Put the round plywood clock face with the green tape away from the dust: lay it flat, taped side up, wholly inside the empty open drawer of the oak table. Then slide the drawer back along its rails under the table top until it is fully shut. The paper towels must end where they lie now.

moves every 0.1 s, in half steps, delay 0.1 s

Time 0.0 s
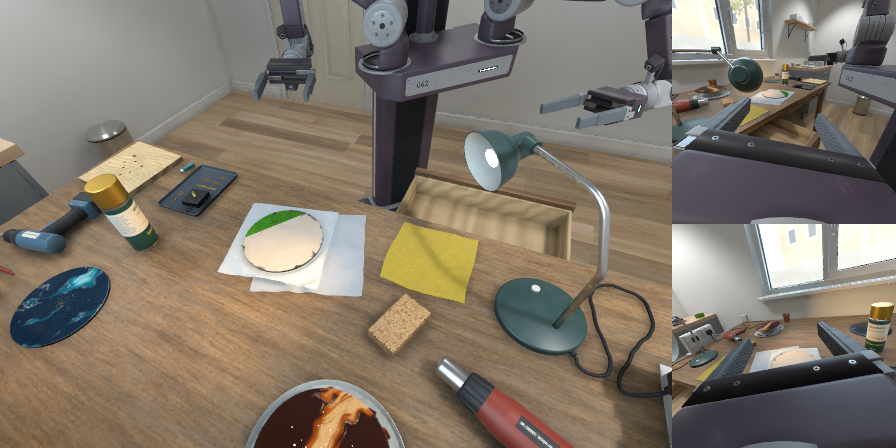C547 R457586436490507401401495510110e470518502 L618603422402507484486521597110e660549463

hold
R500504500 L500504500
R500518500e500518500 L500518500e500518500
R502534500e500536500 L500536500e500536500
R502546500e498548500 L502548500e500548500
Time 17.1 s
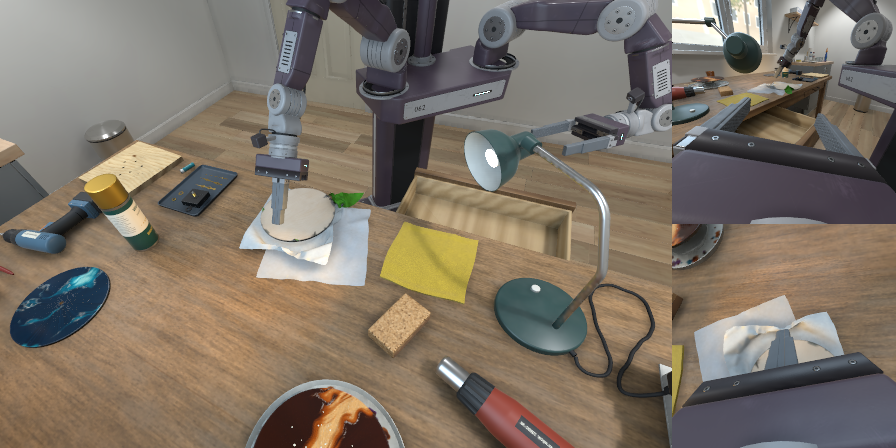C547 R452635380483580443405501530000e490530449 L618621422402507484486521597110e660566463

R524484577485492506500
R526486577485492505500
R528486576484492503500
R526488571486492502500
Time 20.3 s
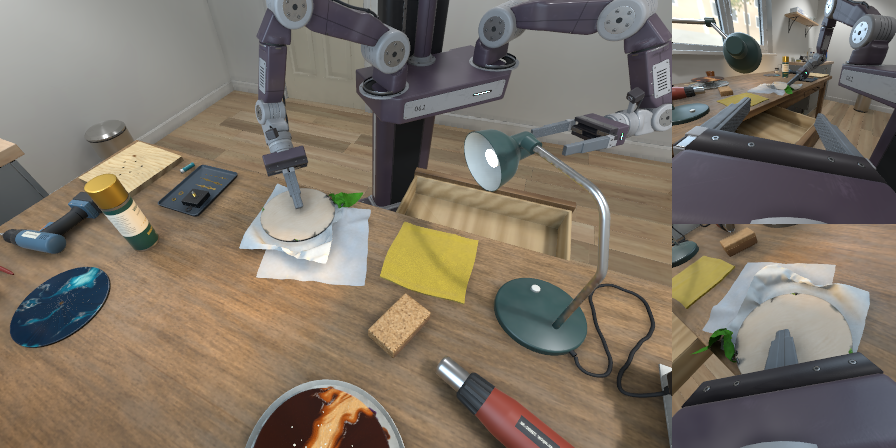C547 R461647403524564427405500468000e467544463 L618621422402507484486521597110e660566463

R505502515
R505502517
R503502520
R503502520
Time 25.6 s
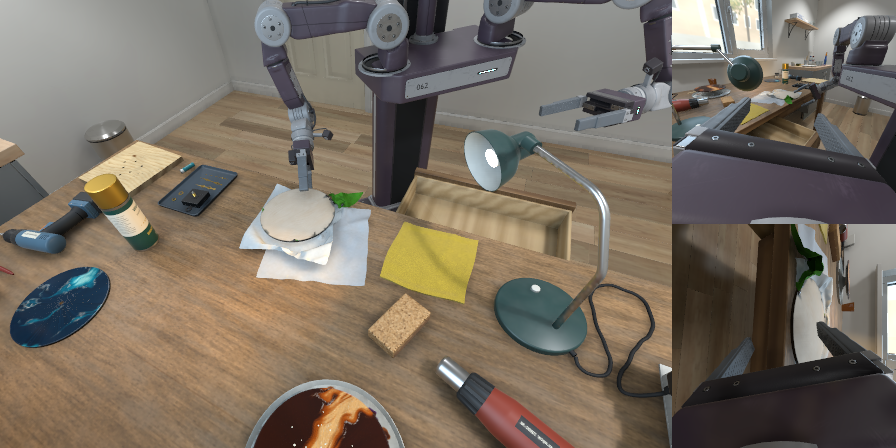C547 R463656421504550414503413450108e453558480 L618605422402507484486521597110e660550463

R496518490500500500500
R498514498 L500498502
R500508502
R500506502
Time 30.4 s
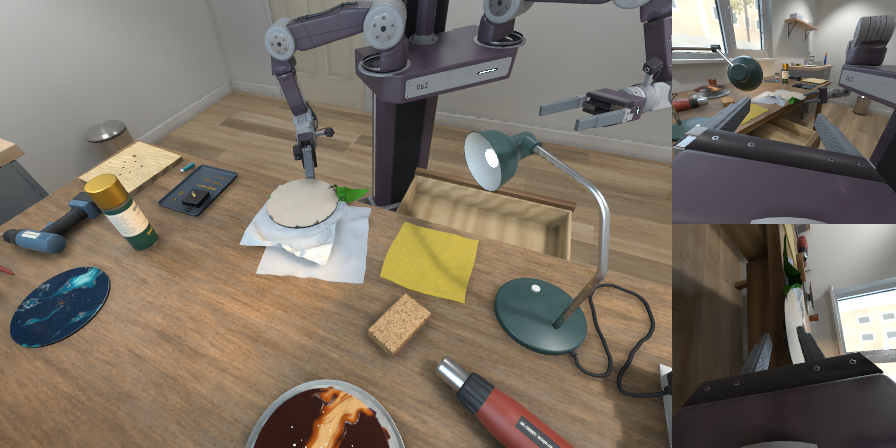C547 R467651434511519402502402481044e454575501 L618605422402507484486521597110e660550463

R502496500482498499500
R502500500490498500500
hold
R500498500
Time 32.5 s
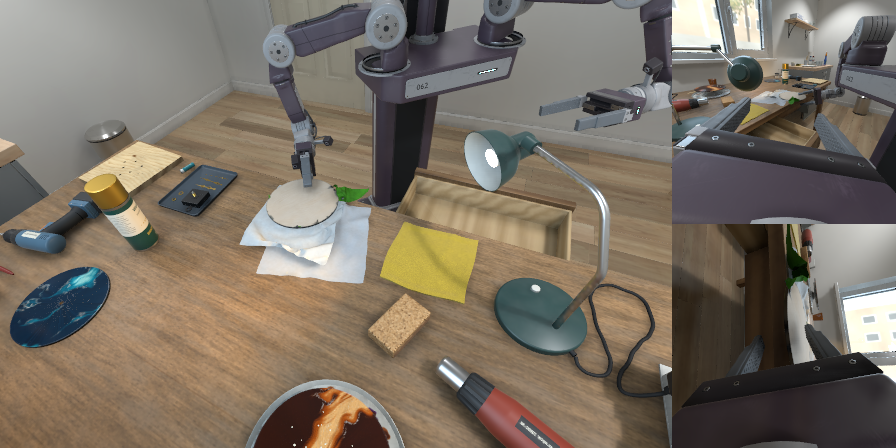C547 R465655424510524403502403476070e453575492 L618605422402507484486521597110e660550463

R493510479
R496510490
R500508498
R500506502
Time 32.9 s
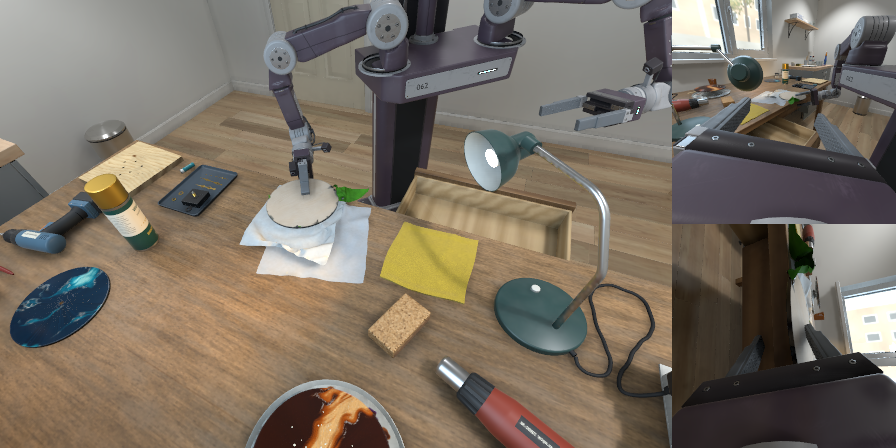C547 R464657420510524403502403476070e453577486 L618605422402507484486521597110e660550463

R500504502
R503504504
R504504510
R504504514
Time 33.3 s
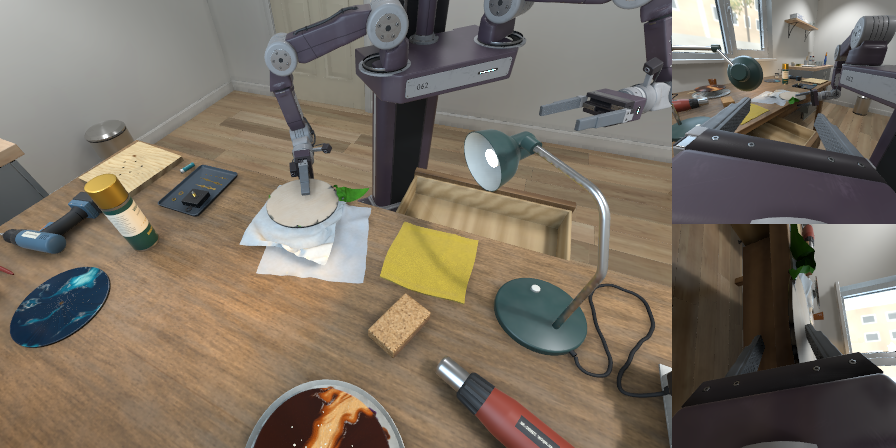C547 R464658420510523403503403477071e454579486 L618605422402507484486521597110e660550463

R507504517
R507504519
R507504519
R507504519
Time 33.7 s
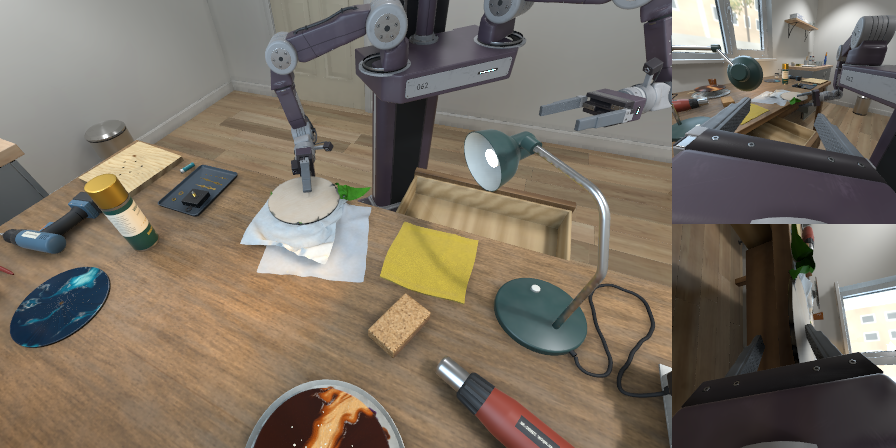C547 R465658424510523403503403477071e454579490 L618605422402507484486521597110e660550463

R507504517
R505504515
R504502514
R504498510
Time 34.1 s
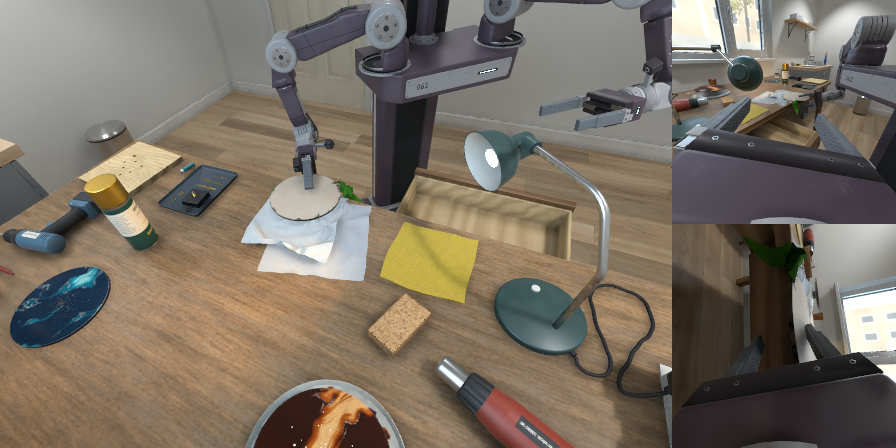C547 R466658427510523403503403477071e454579494 L618605422402507484486521597110e660550463

R503494506
R503488506
R504482512500500500490
R502480528490498500500
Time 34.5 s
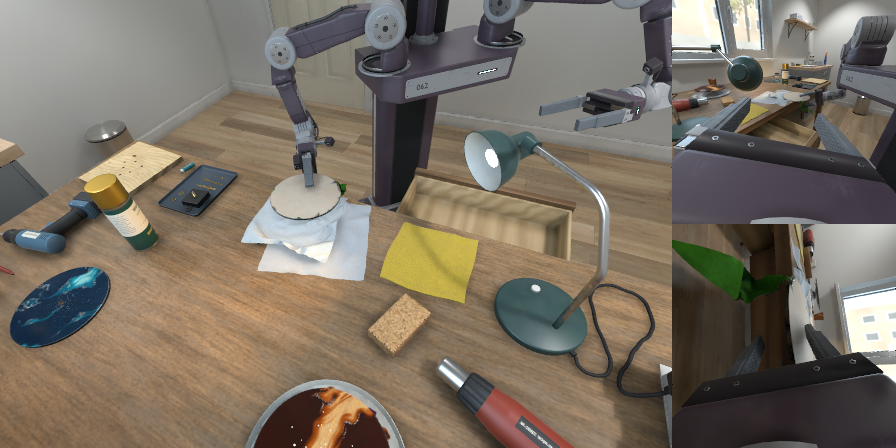C547 R466656428510524403502403476070e454577495 L618605422402507484486521597110e660550463

R500478540479496497481
R497478533473494496500
R495478519473494496491
R495482507
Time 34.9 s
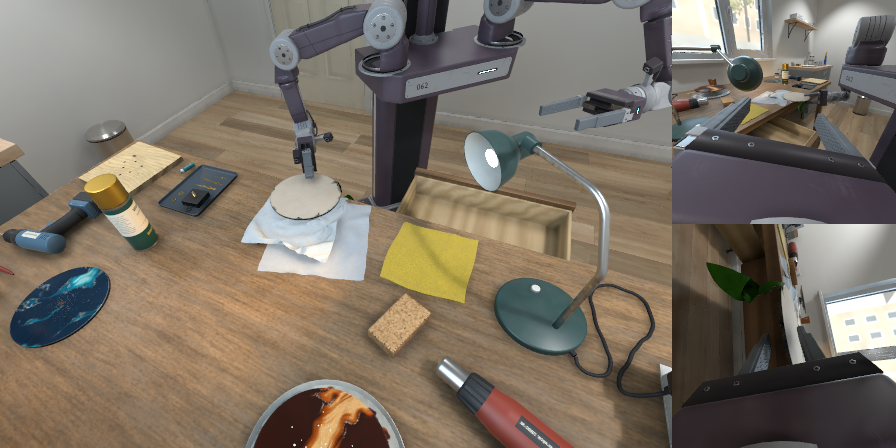C547 R466652435513509401501400491037e456581502 L618605423402507484486521597110e660550463

R498486502494500499500
hold
hold
hold
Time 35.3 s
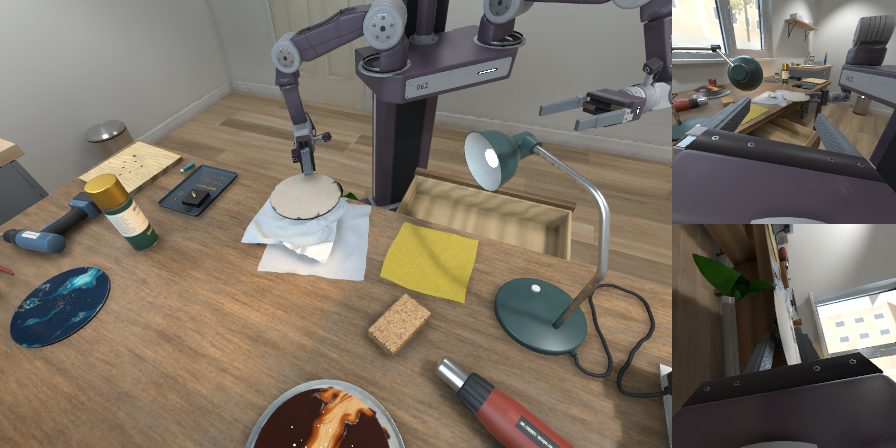C547 R465650435514504401500400496036e456583503 L618605422402507484486521597110e660550463

hold
hold
hold
hold
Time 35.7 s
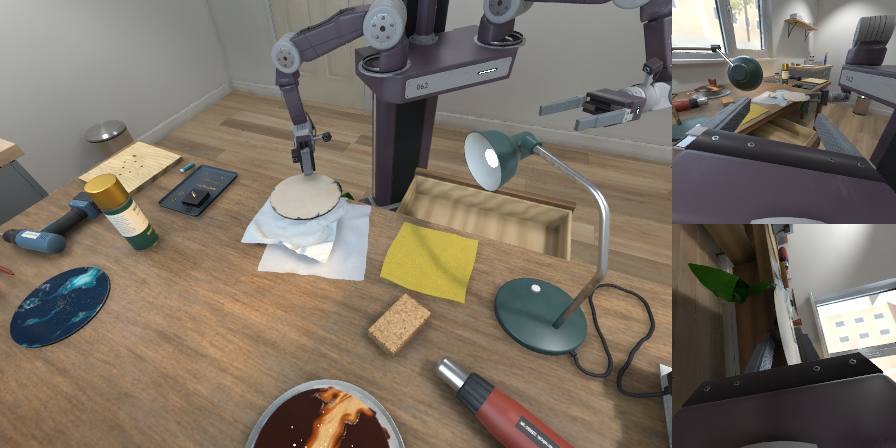C547 R465650435514504401500400496036e457583503 L618605422402507484486521597110e660550463

hold
hold
hold
hold
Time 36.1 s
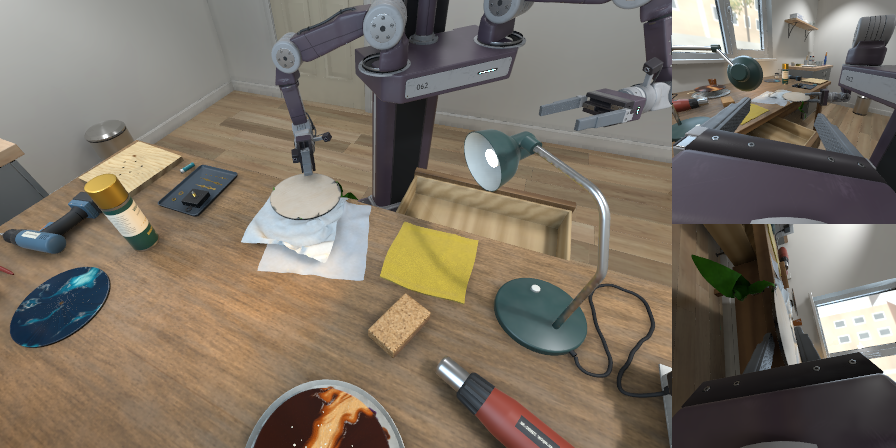C547 R465650435514504401500400496036e456583503 L618605422402507484486521597110e660550463

R500498500500500500486
hold
hold
hold
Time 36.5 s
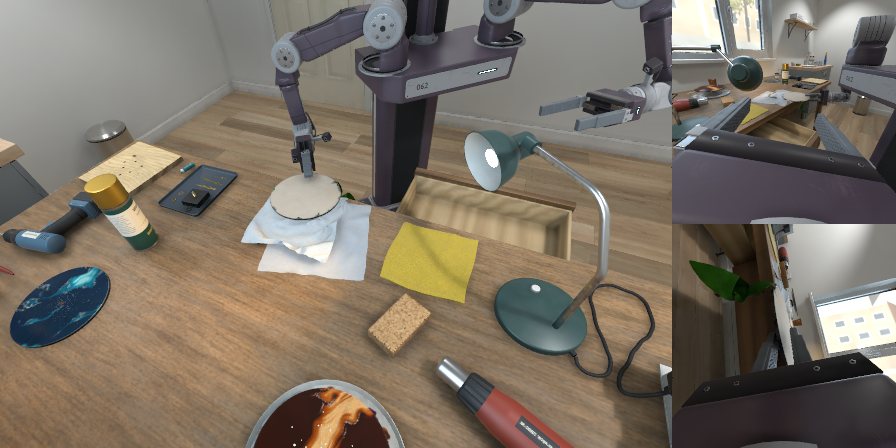C547 R465650435514504401500400496022e456583503 L618605422402507484486521597110e660550463

R502498500500500500491
hold
R500498500500500502496
R500496500
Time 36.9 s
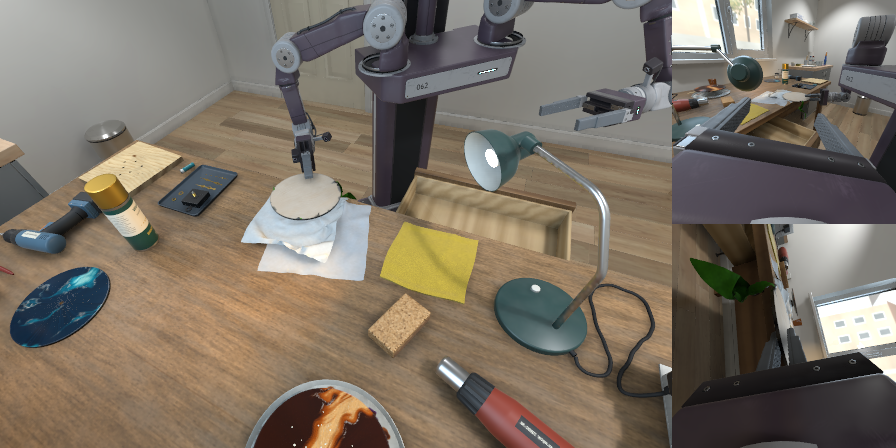C547 R465650435514504401500400496009e456583503 L618605422402507484486521597110e660550463

R502492500500500500500
R502492500
R500492502
hold
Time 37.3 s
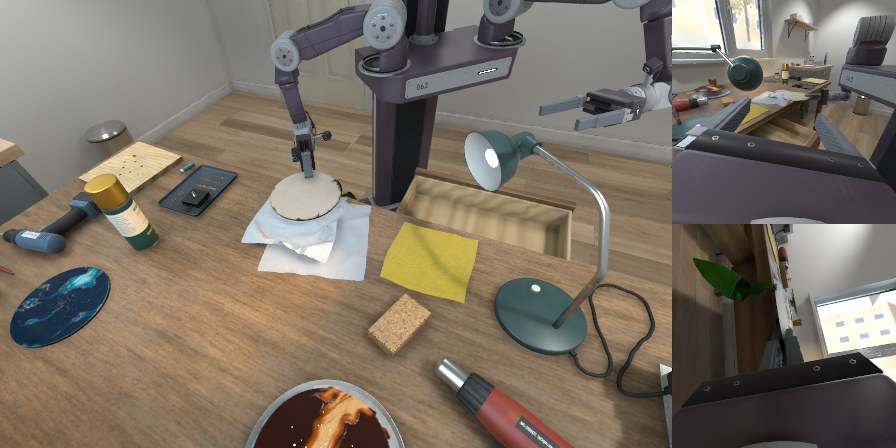C547 R465648435513505401501400495009e456582503 L618605422402507484486521597110e660550463

R500494500500500500503
R500496500500500500503
R502496500500500500503
R502494500500500500494
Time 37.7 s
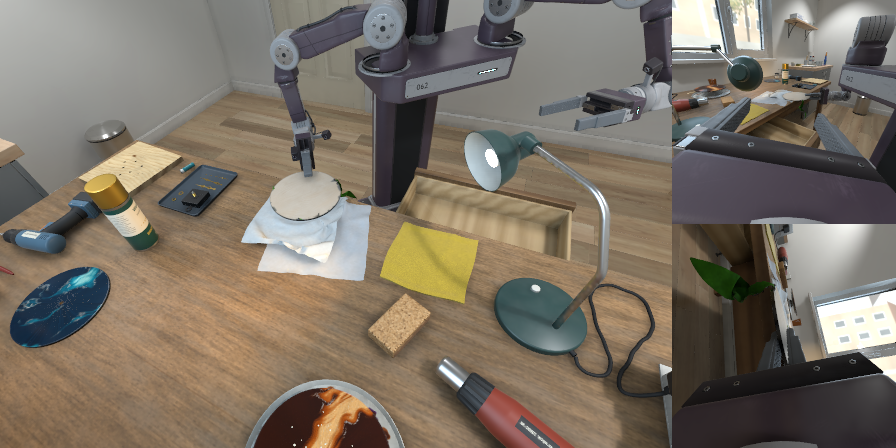C547 R465648435513505401501400495012e456581503 L618605422402507484486521597110e660550463

R500492500
R500488500
R502484502
R502482502
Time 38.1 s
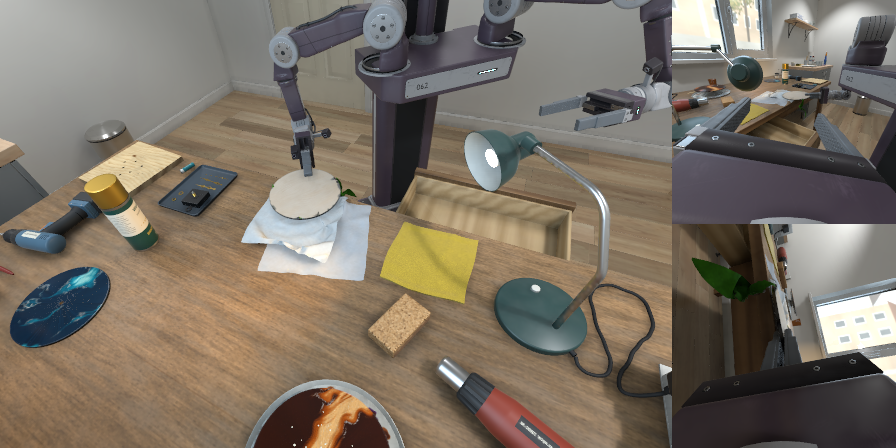C547 R465646435513505401501400495005e456580503 L618605422402507484486521597110e660550463

R502480500
R500482500
R500486500
hold
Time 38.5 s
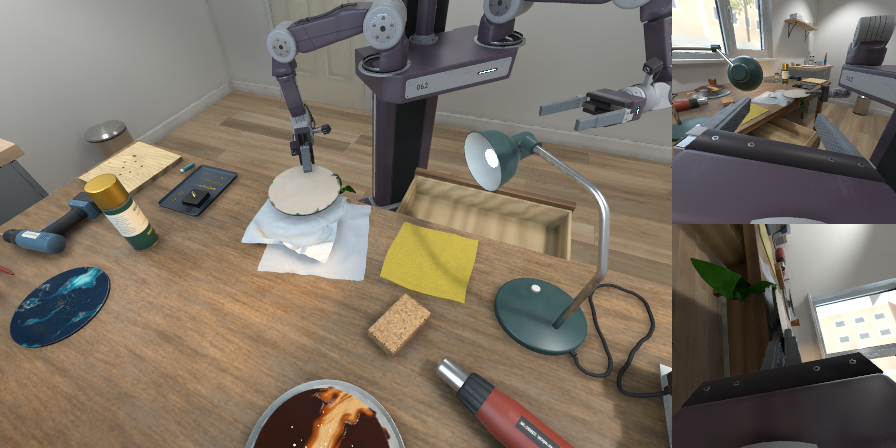C547 R465643435513505401501400495005e455575503 L618605422402507484486521597110e660550463

R500496502498500500500
hold
hold
R502498500
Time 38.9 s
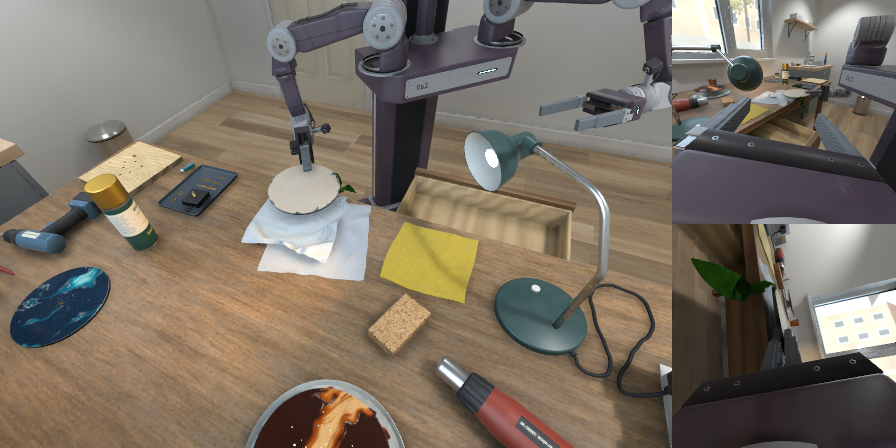C547 R465642435513505401501400495005e455575503 L618605422402507484486521597110e660550463

hold
hold
hold
hold
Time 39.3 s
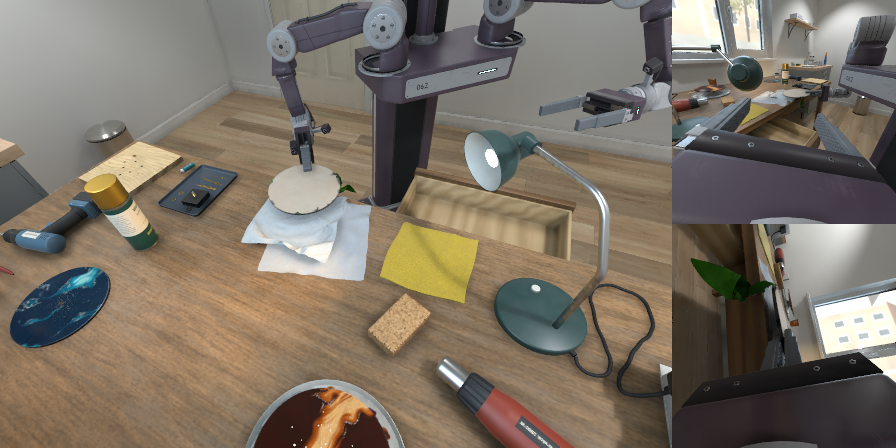C547 R465642435513505401501400495005e455575503 L618605422402507484486521597110e660550463

R511482504500492502500
R522464509504484501500
R532452511506478501500
R540446512506474501500
